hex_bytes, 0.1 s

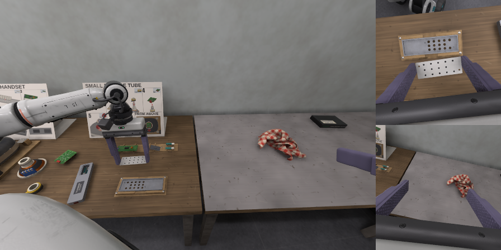R 327 178 147, -10 54 83, 99 -1 12, 128. L -211 433 324, 2 98 -21, -100 0 -9, 99. Base. Head 27 39. Camera 547, 0 63 78, 100 0 0

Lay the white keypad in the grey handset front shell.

80080080080080080000085780D87B7F8800825458800800800800800
